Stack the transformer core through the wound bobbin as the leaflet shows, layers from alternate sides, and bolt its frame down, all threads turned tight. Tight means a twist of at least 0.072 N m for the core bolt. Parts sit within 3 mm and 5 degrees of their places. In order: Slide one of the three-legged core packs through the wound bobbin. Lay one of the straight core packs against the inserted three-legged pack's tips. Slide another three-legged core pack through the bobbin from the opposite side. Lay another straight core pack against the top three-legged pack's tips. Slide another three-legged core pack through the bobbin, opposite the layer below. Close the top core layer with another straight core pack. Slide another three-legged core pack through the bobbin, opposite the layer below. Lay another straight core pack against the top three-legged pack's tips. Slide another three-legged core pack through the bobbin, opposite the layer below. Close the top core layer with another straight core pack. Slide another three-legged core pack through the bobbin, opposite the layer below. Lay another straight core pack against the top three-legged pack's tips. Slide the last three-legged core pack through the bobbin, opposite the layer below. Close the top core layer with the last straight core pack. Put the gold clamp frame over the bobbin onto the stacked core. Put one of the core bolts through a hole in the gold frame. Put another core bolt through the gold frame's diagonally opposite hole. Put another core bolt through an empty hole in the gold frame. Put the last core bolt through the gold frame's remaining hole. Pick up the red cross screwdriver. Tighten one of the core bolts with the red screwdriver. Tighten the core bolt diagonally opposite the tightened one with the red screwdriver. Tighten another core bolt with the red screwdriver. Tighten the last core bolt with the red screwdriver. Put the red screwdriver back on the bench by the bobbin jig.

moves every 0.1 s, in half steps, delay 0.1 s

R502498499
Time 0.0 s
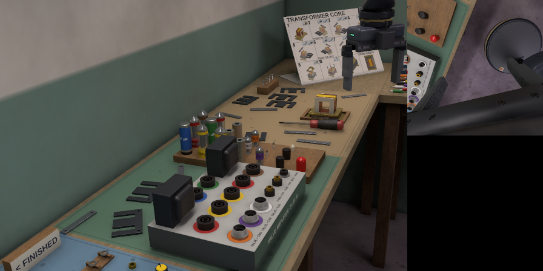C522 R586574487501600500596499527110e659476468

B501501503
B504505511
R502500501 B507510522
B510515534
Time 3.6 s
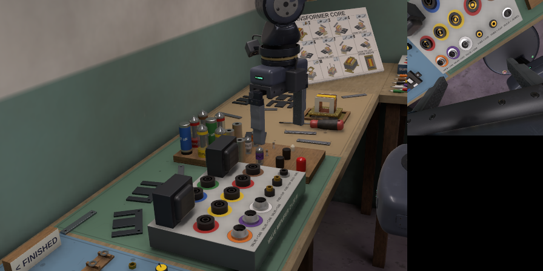C522 R528581447500600500575500566110e598474452

R500516627502526499500
R500518627502526499500
R500518627502528501500
R501516629502528501500
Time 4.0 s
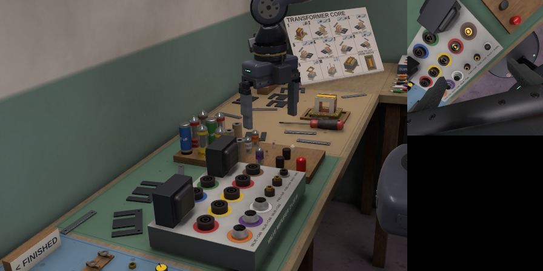C522 R527584471500600500586500552110e595475456

R499516629502528499500
R499518627500528500500
R499518627500526500500
R500518627502526499500
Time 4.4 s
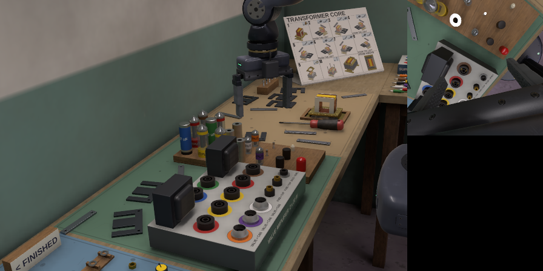C522 R527588498500600499595500533110e588478465

R500516627502528501500
R499516627502528501500
R499516627502528499500
R499518629502526499500
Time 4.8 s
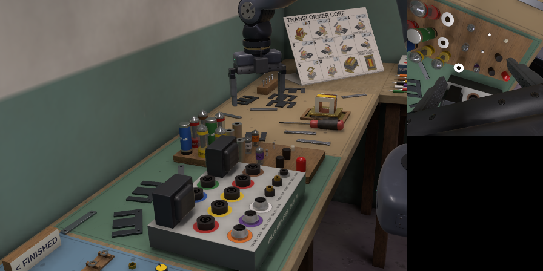C522 R526592529500600500600500510110e579485483

R500518627502526499500
R502518624502528499500
R501522622500528500500
R499538608501524502500
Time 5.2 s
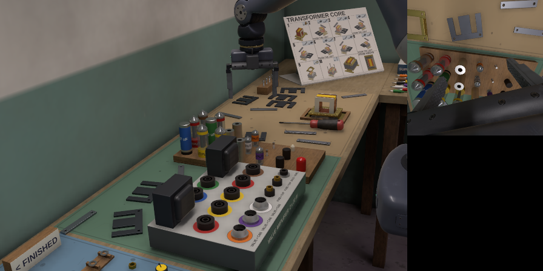C522 R526596553501600500600499492110e575493495

R500554589502520501500
R500568560502512499500
R499574534502506499500
R499560513
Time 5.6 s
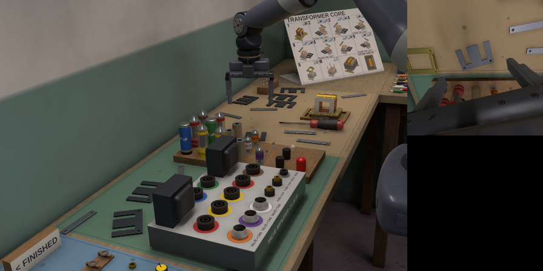C522 R526611570500600500598499479110e570510511

R501536502
R501516498
hold
hold
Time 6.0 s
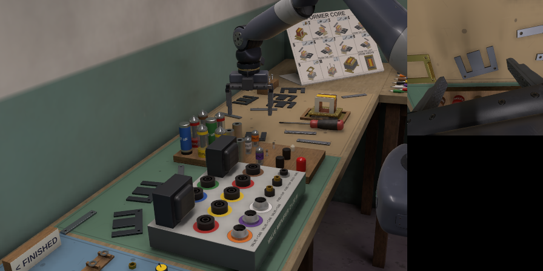C522 R526616571500600500598500479110e569512513

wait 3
R501496498
hold
hold
R502498499
hold
R502500499
R501512498
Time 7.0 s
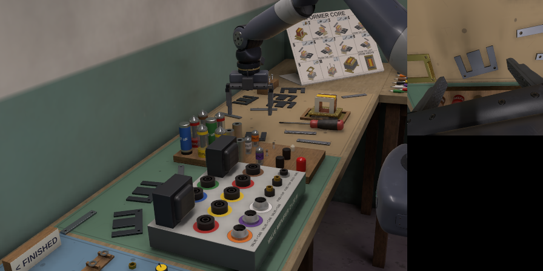C522 R526616570500600500598500479110e569512513

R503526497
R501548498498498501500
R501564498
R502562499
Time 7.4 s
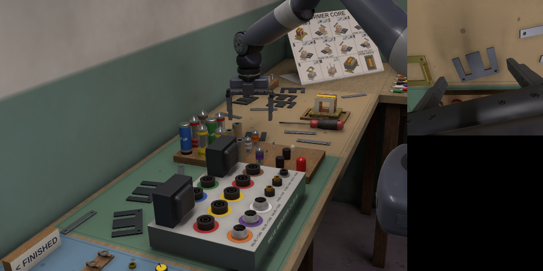C522 R526624570500600499598500480110e567517515

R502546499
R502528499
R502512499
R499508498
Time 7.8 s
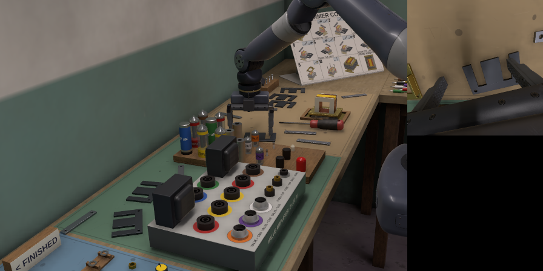C522 R526632570501600499598499480110e566521517

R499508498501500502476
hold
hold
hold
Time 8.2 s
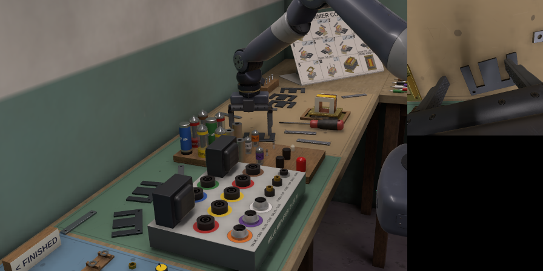C522 R526632570502600500598498480098e566521517

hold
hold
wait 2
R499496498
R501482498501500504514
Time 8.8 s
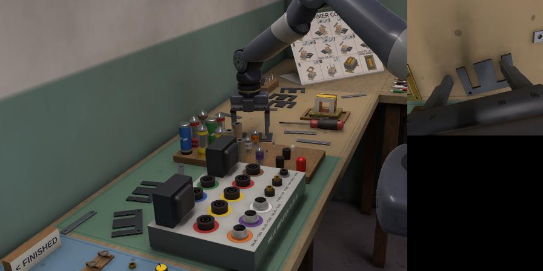C522 R526632570502600499598498480086e566521517

R510460493
R520446488501500502518
R521454488501500502500
R518472491
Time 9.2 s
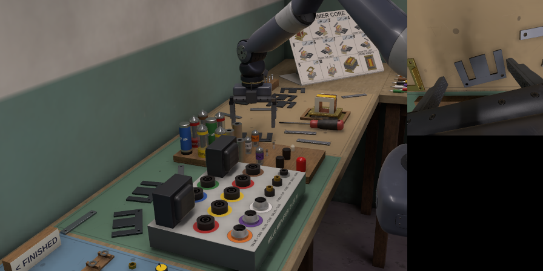C522 R529623568500600500598500480110e569513514

R511488495
R503496497
hold
hold
R502508499
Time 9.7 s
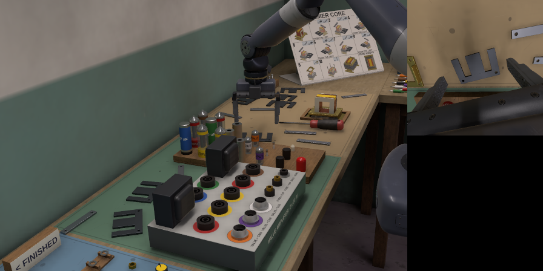C522 R530622568500600500598500480110e570511513

R502518499
R499532498
R499542498
R499540498
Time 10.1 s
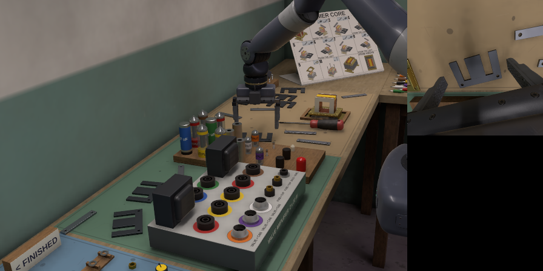C522 R530628568500600500598500480110e569515515

R502530499
R502516499
R502506499
hold
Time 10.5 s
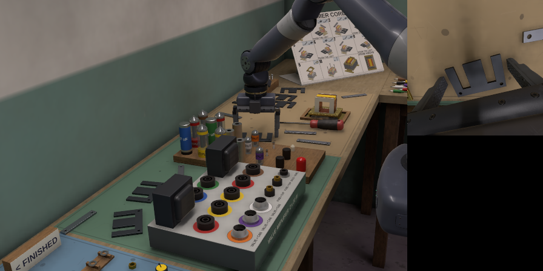C522 R530633568500600500598500480110e568518516

hold
R501500498500500500476
hold
hold
hold
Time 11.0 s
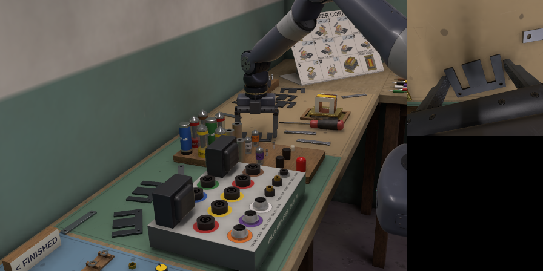C522 R530633568500600500598500480096e568518516

hold
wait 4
R500488500
R502474499
R513450503
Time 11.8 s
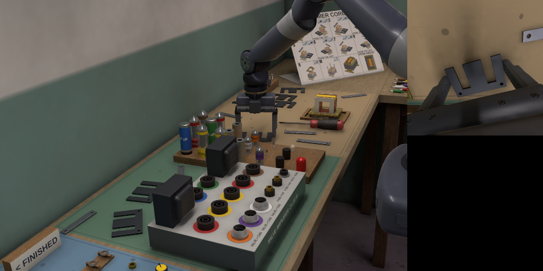C522 R530631568500600500598500480095e568516516

R529436506500504500500
R556442513500508500500
R581460521500512500500
R601474527500516500500
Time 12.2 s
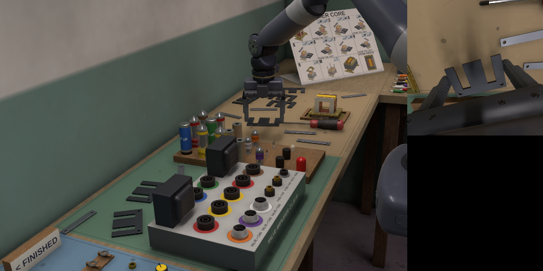C522 R539621570500600500597500476095e573510514

R614480528500518500500
R618484529500520500500
R618484529500520500500
R606486528500516500500
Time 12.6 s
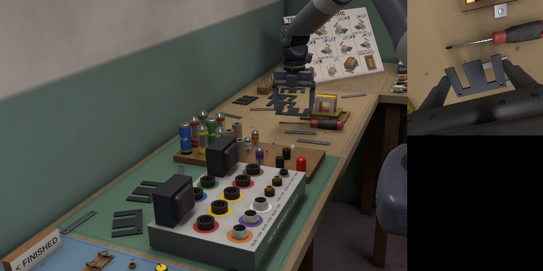C522 R563617577499600500593501462095e587504516

R589488523499512498500
R566494519499510498500
R545500519
R526508518500502500500
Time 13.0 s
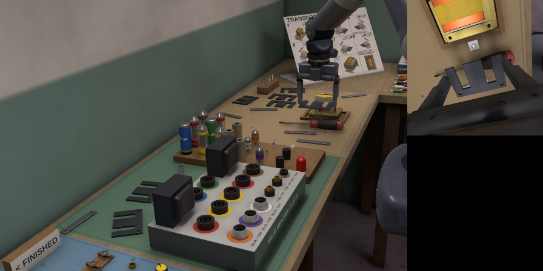C522 R580615582500600500589500454095e597503518

R515510515
R507506509
hold
hold
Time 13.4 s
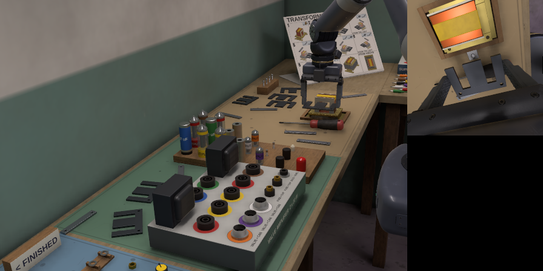C522 R583617585500600500589500454095e598505520

R499498498
hold
hold
R499498498
R498498499
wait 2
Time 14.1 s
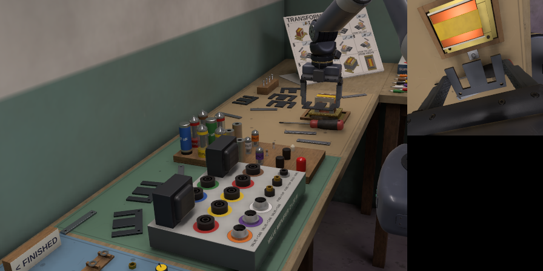C522 R583617585500600500589500454095e598506520

hold
R503504503
R507510510
R512518520
R515522523
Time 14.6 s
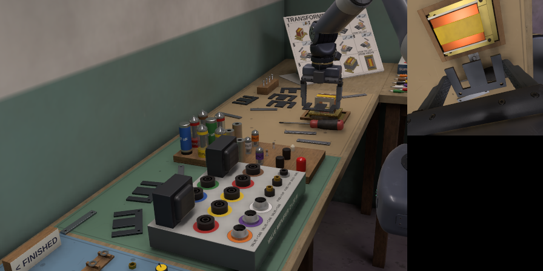C522 R583619587500600500589500454095e598507522

R512518520
R508510512502500499500
R504504505
hold
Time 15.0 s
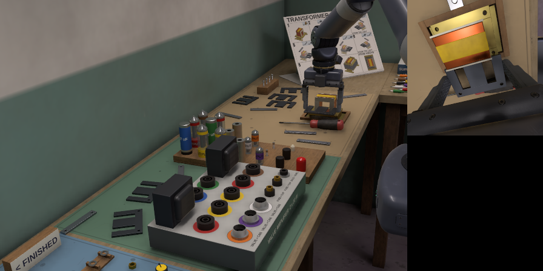C522 R586623591500600500589500454095e599512525

hold
R503498503500502500500
R506498507
R508498512
R511500516
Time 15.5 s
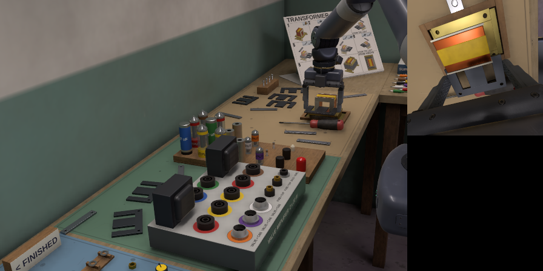C522 R586623592500600500588500453095e599512526

R515506523
R517512531
R517514532
R517512531
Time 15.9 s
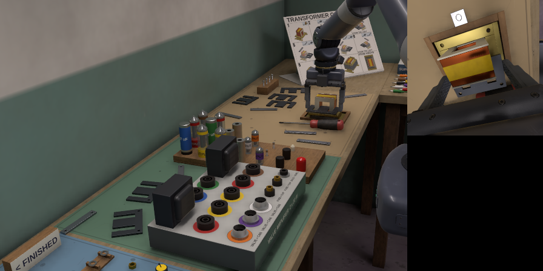C522 R589625597500600500588500453095e601517529

R515506523
R508502514
hold
R502498499
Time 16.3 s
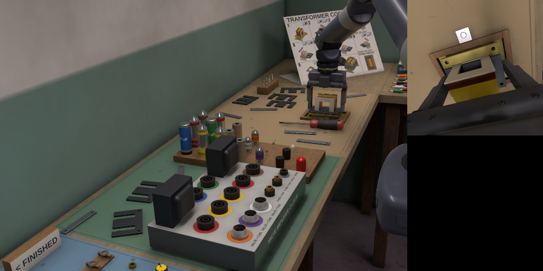C522 R592627603500600500588500453095e602522532

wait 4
R499496498
hold
hold
hold
R499500498500500500515
hold
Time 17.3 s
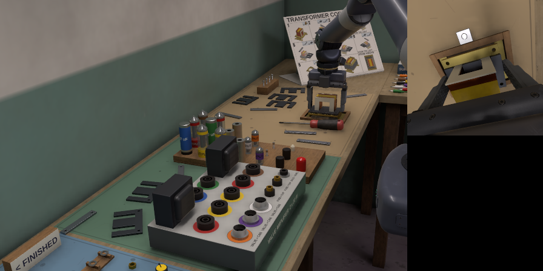C522 R592627603500600500588500453095e602522532

hold
hold
R501492498
R501482498
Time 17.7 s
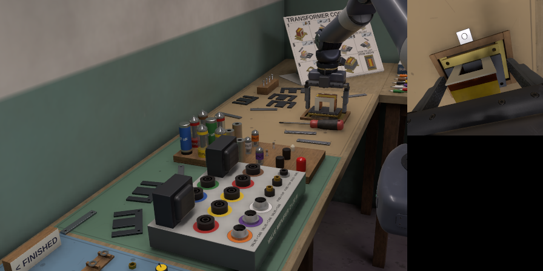C522 R592627603500600500588500453110e602522532

R501462498
R499440496
R497424490
R492416479
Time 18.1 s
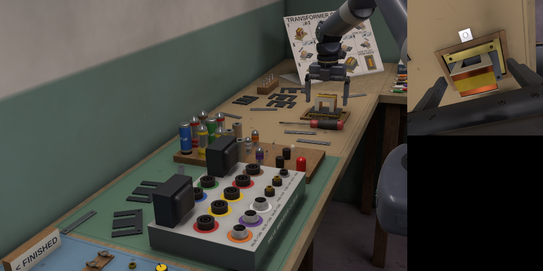C522 R592618603500600500588500453110e603515529

R483430461
R475456441
R468488422500498500500
R462516409
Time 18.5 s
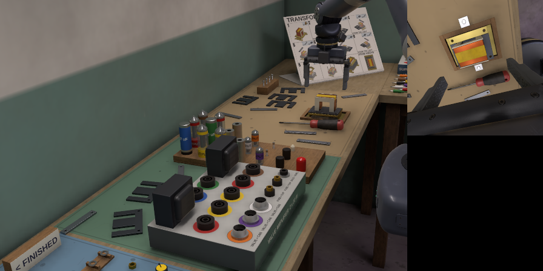C522 R588606593500600500588500453110e601503519

R455532400
R455538399
R456540396
R456540396
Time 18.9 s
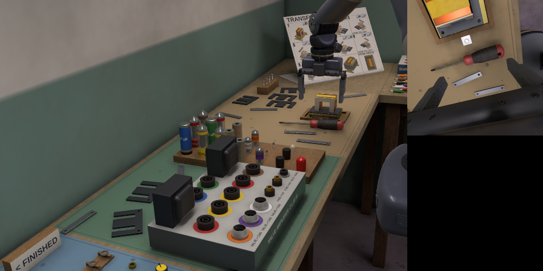C522 R580611574500600501589500454110e597497512

R461536405498498501500
R468532422
R475524441
R485514461
